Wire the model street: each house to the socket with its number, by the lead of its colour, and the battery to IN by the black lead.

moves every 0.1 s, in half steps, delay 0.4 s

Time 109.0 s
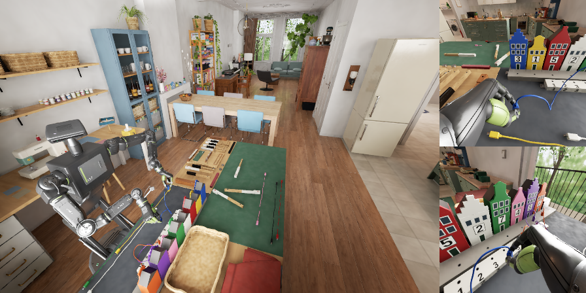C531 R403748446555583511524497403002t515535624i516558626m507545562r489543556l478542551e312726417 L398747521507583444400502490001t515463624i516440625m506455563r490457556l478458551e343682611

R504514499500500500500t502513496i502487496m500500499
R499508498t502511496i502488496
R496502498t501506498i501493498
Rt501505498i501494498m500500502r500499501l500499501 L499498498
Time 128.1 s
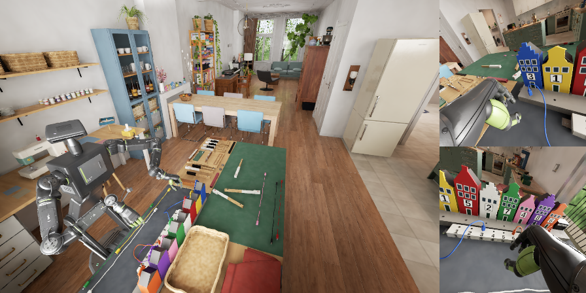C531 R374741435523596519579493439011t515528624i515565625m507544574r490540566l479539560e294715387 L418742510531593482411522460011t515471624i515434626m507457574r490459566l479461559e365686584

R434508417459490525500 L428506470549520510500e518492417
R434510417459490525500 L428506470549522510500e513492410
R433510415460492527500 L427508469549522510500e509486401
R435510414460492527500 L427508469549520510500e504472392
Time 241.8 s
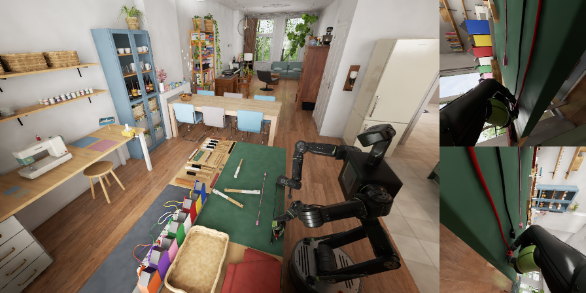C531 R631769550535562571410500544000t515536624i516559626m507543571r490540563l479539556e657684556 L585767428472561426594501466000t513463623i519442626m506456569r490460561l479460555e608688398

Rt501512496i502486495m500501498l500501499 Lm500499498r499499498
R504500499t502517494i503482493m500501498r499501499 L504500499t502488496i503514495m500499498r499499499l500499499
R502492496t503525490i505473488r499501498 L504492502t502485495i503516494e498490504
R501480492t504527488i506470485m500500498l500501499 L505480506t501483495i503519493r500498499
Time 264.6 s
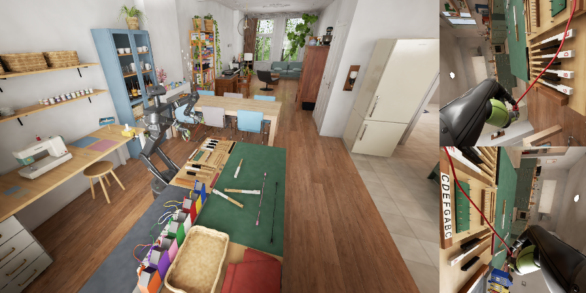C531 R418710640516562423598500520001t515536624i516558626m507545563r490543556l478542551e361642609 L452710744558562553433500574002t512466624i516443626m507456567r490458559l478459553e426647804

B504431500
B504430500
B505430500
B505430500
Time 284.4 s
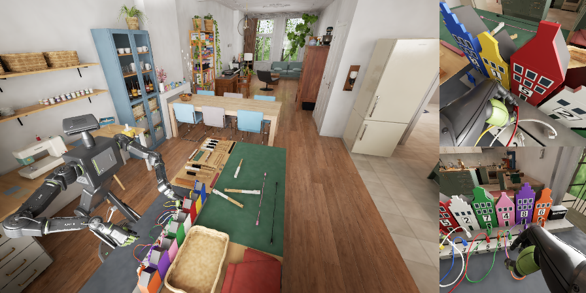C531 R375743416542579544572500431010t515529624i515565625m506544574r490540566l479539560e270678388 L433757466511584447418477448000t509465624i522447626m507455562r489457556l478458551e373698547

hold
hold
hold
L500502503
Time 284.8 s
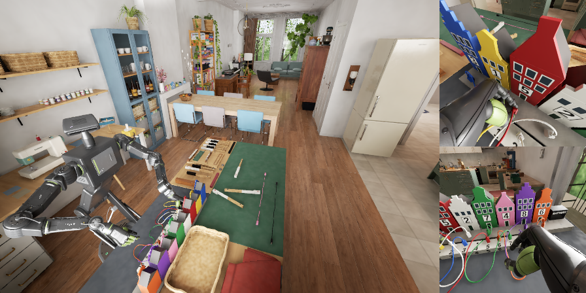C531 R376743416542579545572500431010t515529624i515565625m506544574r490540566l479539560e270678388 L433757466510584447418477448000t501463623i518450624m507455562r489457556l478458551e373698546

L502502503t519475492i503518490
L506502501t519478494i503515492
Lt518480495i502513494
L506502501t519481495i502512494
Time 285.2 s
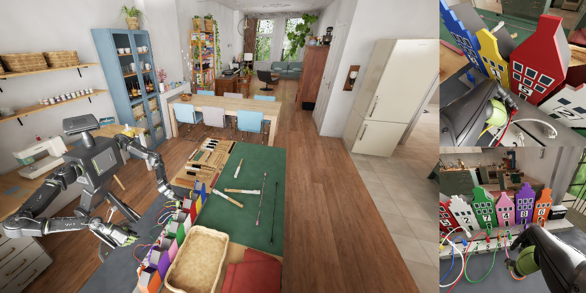C531 R376743416542579545572500431010t515529624i515565625m506544574r490540566l479539560e270678388 L433757466510584447418477448000t498461621i518454623m507455562r489457556l478458551e373699546

L506502501502498499500t519482496i502511495
L504502502
Lt519482496i502510495
hold
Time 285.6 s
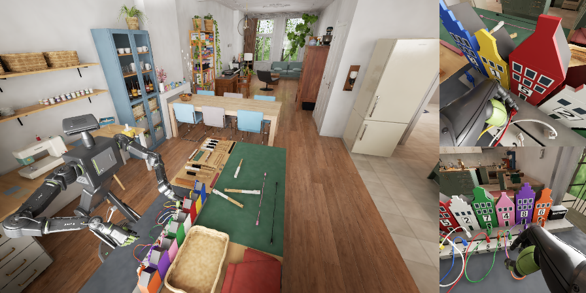C531 R375743416542579544572500431010t515529624i515565625m506544574r490540566l479539560e270678388 L434757466510584447418477448000t497461621i518454623m507455562r489457556l478458551e372698545

Lt519483496
Lt519483497i502510496
hold
L502502503499500496500t517483497i501510496e503496500
L497504502499500483500t516487498i500504497m500501503r500500502l501500501
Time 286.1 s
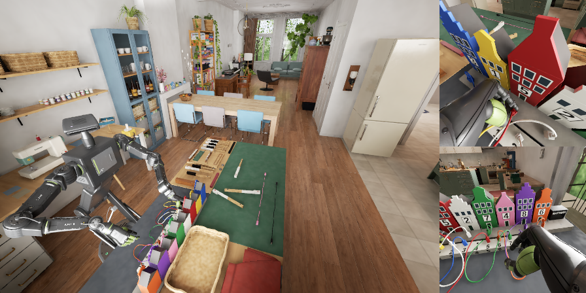C531 R375743416542579544572500431010t515529624i515565625m506544574r490540566l479539560e270678388 L434757466510585448418477447000t497462621i518454623m507455562r489457556l478458551e372698544

L490506503499498470500t514496501i499494501m500502507r500501504l501503503
L487506506498498466500t513501502i498488502m500500508r501503507l501502507
L488506504498500468500t514502502i498488501m499499507r500502507
L492506503499500480500t516501501i499491500m499500505r500501505l500500504
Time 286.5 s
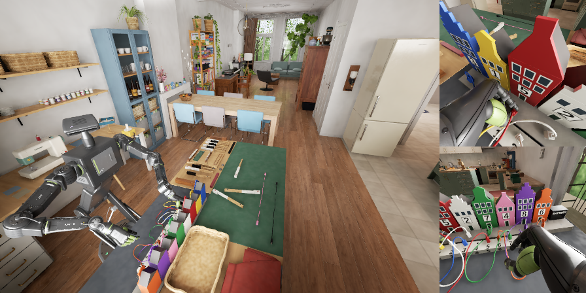C531 R375743416542579545572500431010t515529624i515565625m506544574r490540566l479539560e270678388 L434757466512584448417479448000t497463622i517454624m507455563r489457556l478458551e373698545

Lt514500501m500501503
Lt511499500r500500502l500500501
Lt504497500r500500501
Lt498492497i501507498m500500499r500500499l501500500
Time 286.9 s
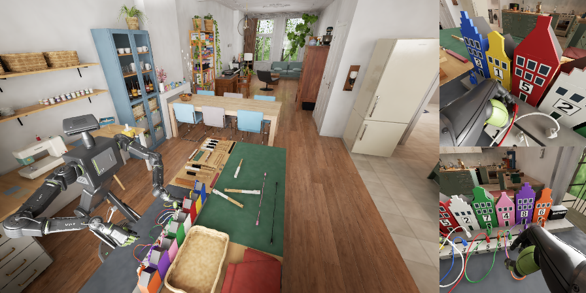C531 R376743416542579545572500431010t515529624i515565625m506544574r490540566l479539560e270678388 L433758466531580448415498448003t509466624i516441625m506456572r490460564l479461558e373701548

Lt496490497i501509498m500500497r500500497l501500497
Lt497493498i501507498
Li501507498m500500497r500500497
Ll500500498
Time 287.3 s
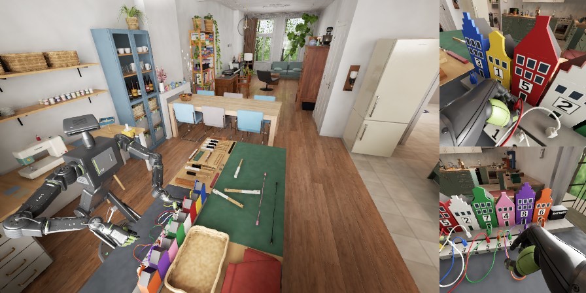C531 R376743416542579545572500431010t515529624i515565625m506544574r490540566l479539560e270678388 L432758466532579448415500448004t520466625i515437625m506457574r490460566l478461559e373701549

L497498502t499496499i501504499r500500499l501500500
Lt498502500i500501500m500500502r500500502l500500502
Lt498505500i499498500r500499504l500500502
L498498501t498505500i499497500m500500502l500500502
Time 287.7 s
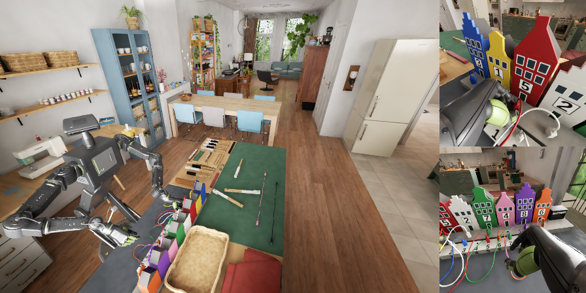C531 R376743416542579545572500431010t515529624i515565625m506544574r490540566l479539560e270678388 L432758466532579448415500448002t517465624i516439625m507456571r490460562l479461556e373701549

Lt499504500m500500502r500500502l500500502
L498496501t500502500
L498488501
L500478503
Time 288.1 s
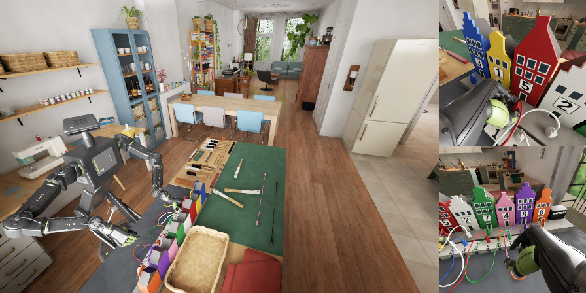C531 R376743416542579545572500431010t515529624i515565625m506544574r490540566l479539560e270678388 L432758466532579448415500447006t515468624i515437625m507456572r490460565l479461558e373701549

L500472503
L500470503
L500478503
hold
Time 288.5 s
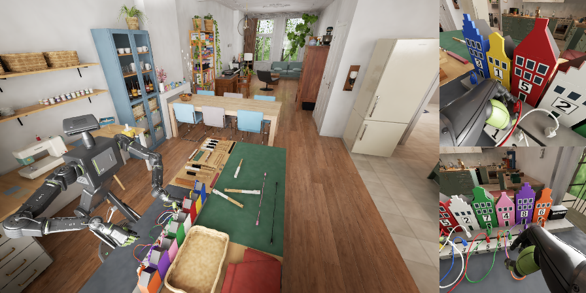C531 R376743416542579545572500431010t515529624i515565625m506544574r490540566l479539560e270678388 L432757466532579448415500448009t515471624i515436625m507456574r490460566l478461559e373701548

hold
hold
hold
L500498500t500495500i500505500e500494490
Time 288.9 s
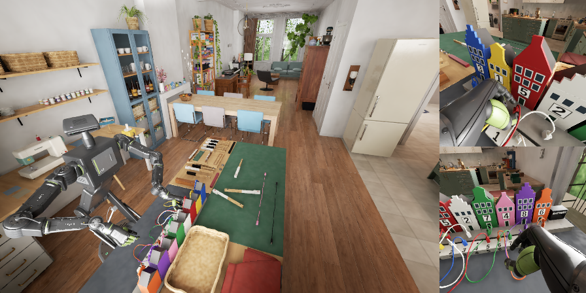C531 R376743416542579545572500431010t515529624i515565625m506544574r490540566l479539560e270678388 L432752466532579448415500447009t515471624i515436625m507456574r490460566l478461559e374699550

L500496497
Lt500495500i501505500
Lt500496500i501505500
L500500503t500496500i501505500
L498502504t500496500i500505500
L497504505t500496500i500505500
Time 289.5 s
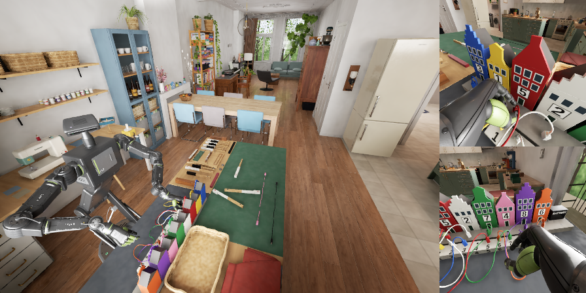C531 R376743416542579545572500431010t515529624i515565625m506544574r490540566l479539560e270678388 L433752465532579448415500447003t515466624i516440625m507456574r490460566l478461559e374698549

L496504508t500499500i500502500
L496504508t500494498i501507498r500500499
Lt500491497i502510497m500500497r500500497l501500497
hold
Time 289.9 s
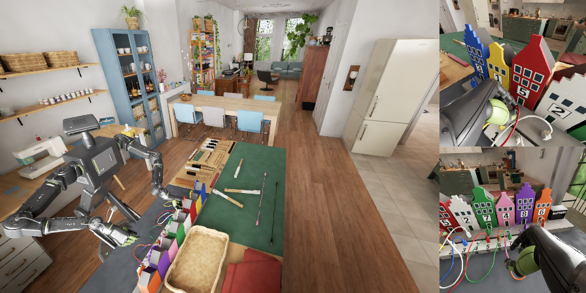C531 R376743416542579545572500431010t515529624i515565625m506544574r490540566l479539560e270678388 L433752465532579448415500447000t515462624i516445626m507456574r490460566l478461559e374698549

Lm500500497r500500497
Lm500500497r500500497l500500498
Lm500500497r500500497l500500498
hold
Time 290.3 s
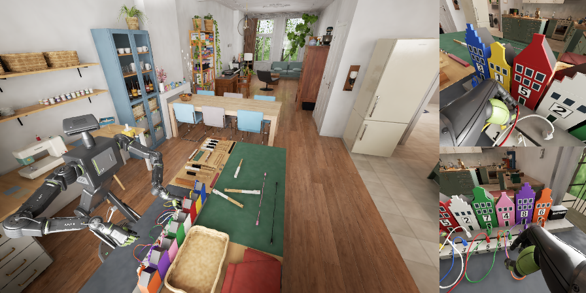C531 R375743416542579545572500431010t515529624i515565625m506544574r490540566l479539560e270678388 L432753466532579448415500448000t516462625i517446626m507456572r490460564l479461558e374699550

Lm500500497r500499497l500499498
Lt500489497i501510496m500500497
L498506504t501482494i503517493
L498512504t501478492i503521491m500499498r500499499l500499499
L497516505t500479491i500521490m500499498r500499498l500499498
L495520507i496519491
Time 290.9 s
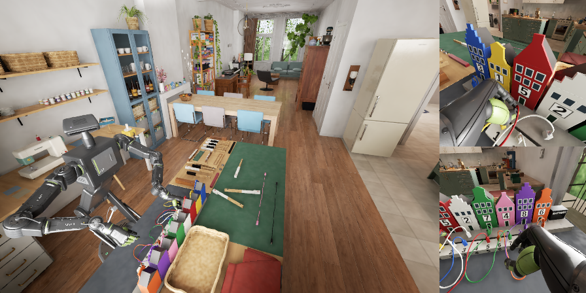C531 R375743416542579545572500431010t515529624i515565625m506544574r490540566l479539560e270678388 L432753466532579448415500447000t516462625i517447626m507456567r490460559l479460554e374699550

L493530508t502480492i501521490r499499499
L495534507i503520491m500500499r499499499
R501500502 L494540505
L494544505
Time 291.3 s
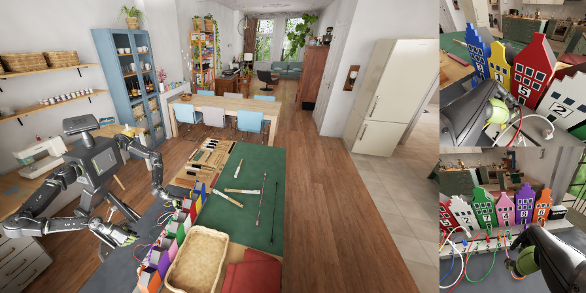C531 R375743416542579544572500431010t515529624i515565625m506544574r490540566l479539560e270678388 L432753466533578447415500448000t515459624i518448626m507455564r490458557l478459552e374699550

L494544505
L495542504
L500528503
L501514502
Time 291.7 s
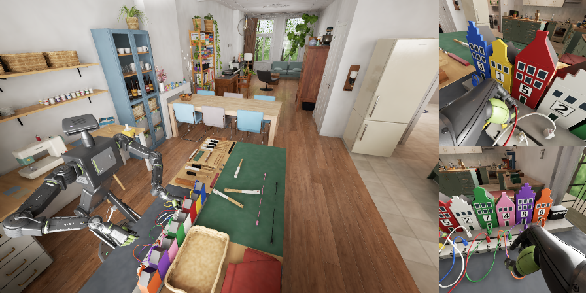C531 R375743417542579544572500431010t515529624i515565625m506544574r490540566l479539560e270678388 L432754466534577446415501448000t516459624i517449625m507455563r490458556l478459551e373700550

L503504500e501492494
L501498502
L500498503
hold
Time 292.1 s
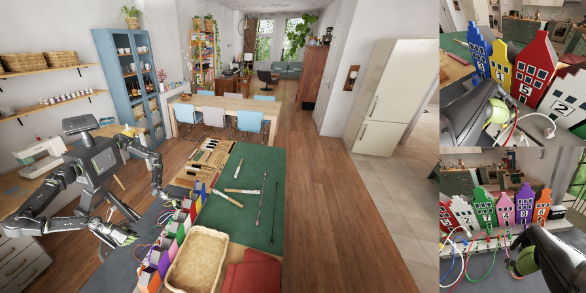C531 R375743417542579544572500431010t515529624i515565625m506544574r490540566l479539560e270678388 L432754466533578447415501448000t516459624i517449625m507455563r490458556l478459551e373700550

L498498504
hold
Lt502484494i503516493r500499500
Lt501491496i502510496m500500502r500500502l500500501
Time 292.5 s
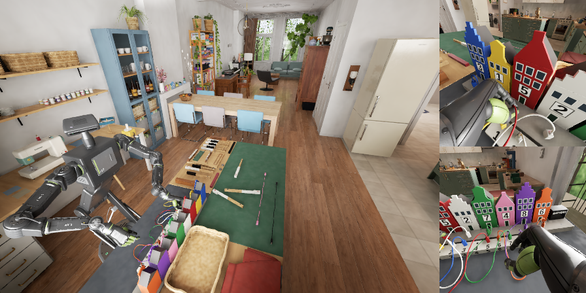C531 R376743416542579545572500431010t515529624i515565625m506544574r490540566l479539560e270678388 L432754466532579448415500448000t515458624i517449625m507455563r490458556l478459551e374699549

Lt501503499i500497499m500501506r500501504l501502503
Lt500511500i499488500m500503509r500501506l501502507
Lt500512501i498486500m500501508r500501504
Lt499512501m500500503
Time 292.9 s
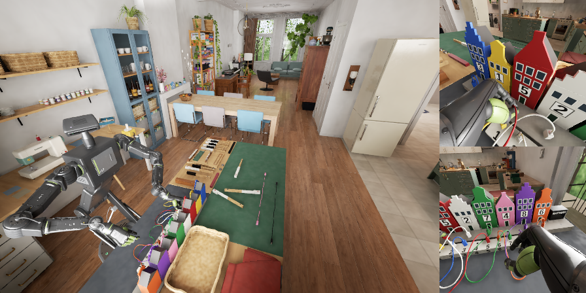C531 R375743416542579545572500431010t515529624i515565625m506544574r490540566l479539560e270678388 L432754466532579448415500448000t515458624i517449625m507455563r490457556l478459551e374699550

Li499496500m500499502r500500502l500500502
Lt500501500m499499502r500500502
Li500501500r500500502
Lt500498500r500500502
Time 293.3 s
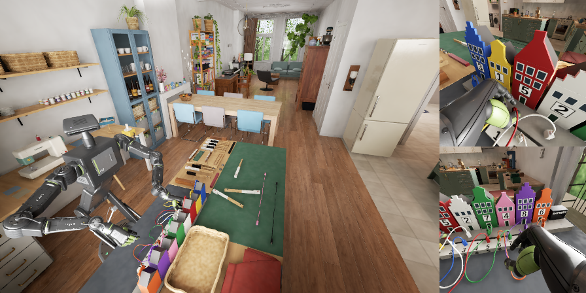C531 R376743416542579545572500431010t515529624i515565625m506544574r490540566l479539560e270678388 L432754466532579448415500447006t515469624i516437625m507457572r490459562l479461558e374699550

hold
Lr500501501
hold
L498496501
L500494500
L500490500
L499490498
hold
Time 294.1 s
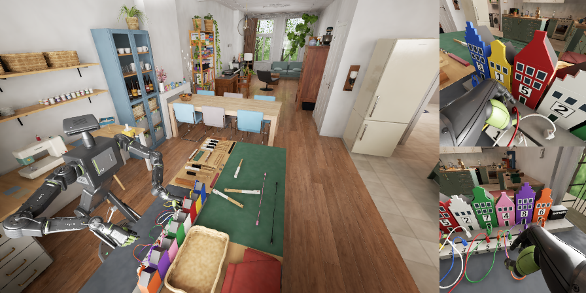C531 R375743416542579545572500431010t515529624i515565625m506544574r490540566l479539560e270678388 L432754466532579448415500447009t515471624i515436625m506456574r490460566l478461559e374699550

L498496501
hold
hold
L493496508t500496500i500504500
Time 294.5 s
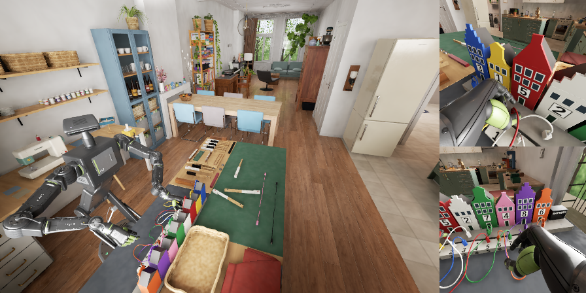C531 R376743416542579545572500431010t515529624i515565625m506544574r490540566l479539560e270678388 L432753465532579448415500447009t515471624i515436625m506456574r490460566l478461559e374698549

L487496513
Lt500496500i500504500
L497498505t500496500i500504500
L500500503t500496500i500504500
L498504501t500496500i501504500
L502504499t500496500i501504500
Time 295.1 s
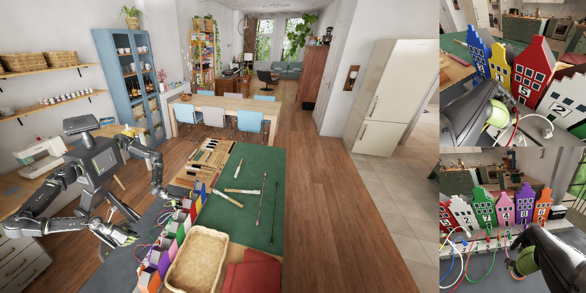C531 R376743416542579545572500431010t515529624i515565625m506544574r490540566l479539560e270678388 L431752466532579448415500447005t515468624i516439625m506456574r490460566l478461559e374698551

L506502498t500496500i501504500
L504500499t500499500i500502500
L501500502t500493498i500507498m500500498r500500499l501500499
Lt500491497i501509497m501500497r500500497l501500497
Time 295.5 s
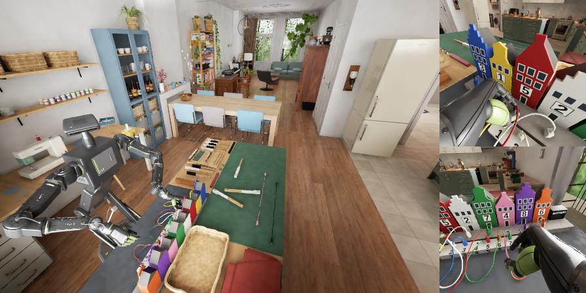C531 R375743416542579545572500431010t515529624i515565625m506544574r490540566l479539560e270678388 L431753467532579448415500447000t515463624i516443625m506456574r490460566l478461559e374699551

Lm501500497
Lm500500497r500500497l501500497
Lm500500497r500500497
Lm500500497l500500498
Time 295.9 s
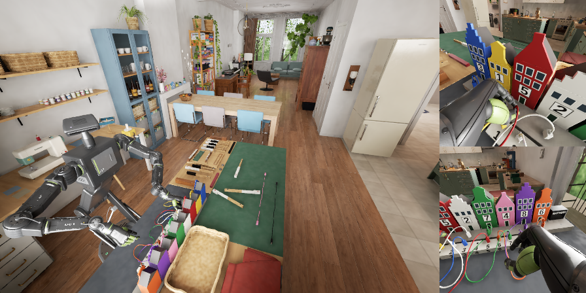C531 R375743416542579545572500431010t515529624i515565625m506544574r490540566l479539560e270678388 L432753466532579448415500447000t515462625i516445626m506456574r490460566l479461559e374699550

Lm500500497r500500497l500500498
Lt501490497i502510497m500500497r500499498l500499498
L498504501t501484494i503516493m500500497
L498508501t502479492i504520491r500499498l500499499
L497514502i503520491m500499498l500499499
L495520504m500499498r500499498l500499498
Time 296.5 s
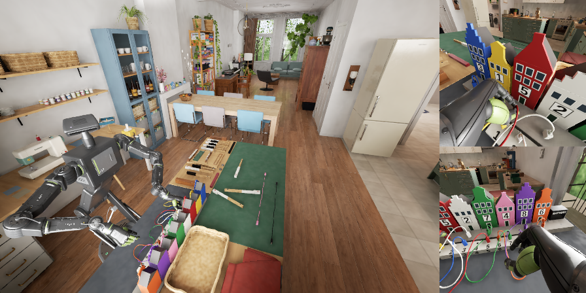C531 R375743416542579545572500431010t515529624i515565625m506544574r490540566l479539560e270678388 L432753466532579448415500447000t515461624i516445626m506456568r490460560l479461554e374699550

L495526507
L495532507r500499499
L496538508
L495540507
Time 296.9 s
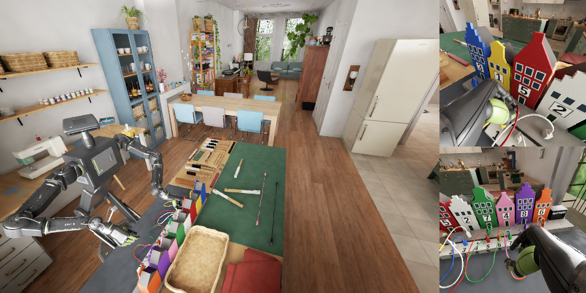C531 R375743416542579544572500431010t515529624i515565625m506544574r490540566l479539560e270678388 L432753466532578447415500448000t516461624i516446625m506456565r490459558l478459552e374699549

L494536505r499499499
L494532505
L495520504e499498493
L498506501
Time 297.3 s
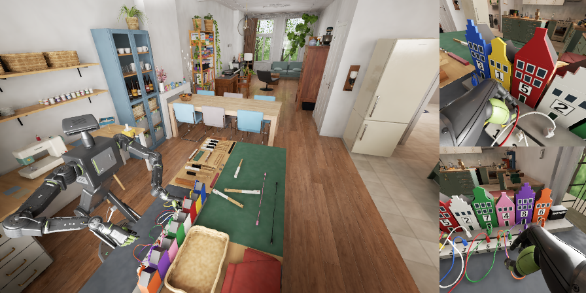C531 R375743416542579544572500431010t515529624i515565625m506544574r490540566l479539560e270678388 L432755466533578447415500448000t516461625i518447625m506455563r490458557l478459551e373701549

L500496500
L501490502
L500490503
hold
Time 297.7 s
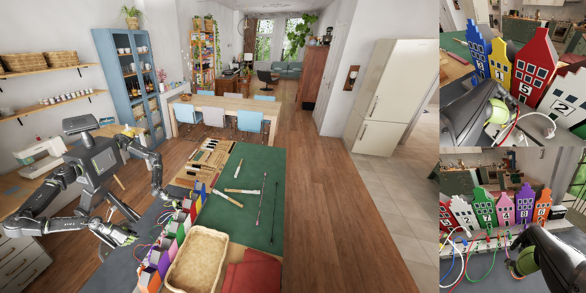C531 R375743416542579544572500431010t515529624i515565625m506544574r490540566l479539560e270678388 L432755466533578447415500447000t517461625i518447625m506455563r490457556l478459551e373700549

hold
hold
hold
hold
